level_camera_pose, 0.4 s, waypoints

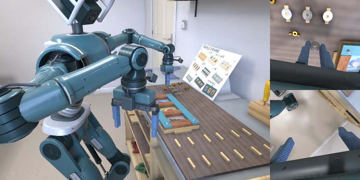R -8 321 518, 0 100 0, 89 0 -45, 110. L 193 428 1208, 1 100 0, 4 0 -100, 24. Base. Camera 515, -1 36 93, 100 2 0
R498580379500600500589500455110 L548607552501600500504500400024 B500500500

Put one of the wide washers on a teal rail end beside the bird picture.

L524605526500600500504500400021
